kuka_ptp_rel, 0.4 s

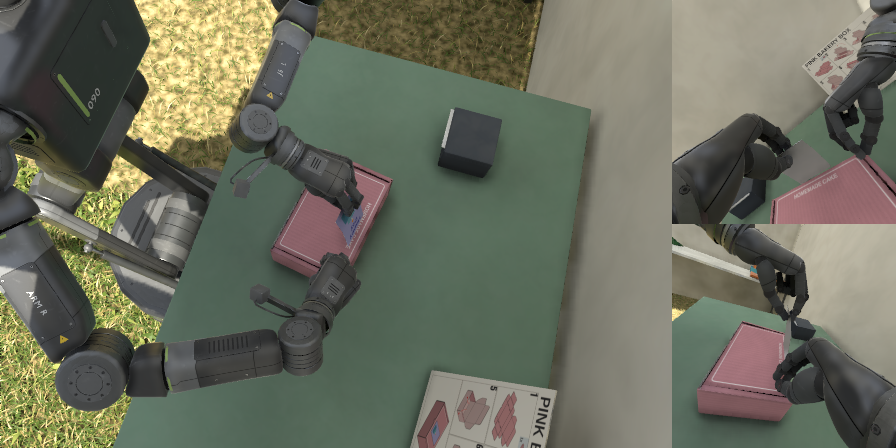R joints 47 39 -55 75 111 -61 -51, 480 -125 131, -19 38 -91, 39 88 28, 0, tips 15 43 124, 24 51 125, 6 52 125, -10 41 60, -21 41 55. L joints 62 21 -90 112 -3 -83 86, 484 -23 204, 47 -6 -88, -87 13 -47, 0, tips 15 -43 124, 23 -55 125, 6 -54 125, -10 -42 56, -22 -42 51. Torso joints 378. Base. Camera 544 -383 1153, -7 32 -94, 96 29 3

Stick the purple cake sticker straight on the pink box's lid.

R: PTP_REL {A1 -0.04, A2 0.03, A3 0.05, A4 -0.06, A5 0.08, A6 -0.05, A7 -0.12}
L: PTP_REL {A1 -0.02, A2 -0.22, A3 0.07, A4 -0.16, A5 0.14, A6 -0.12, A7 -0.04}
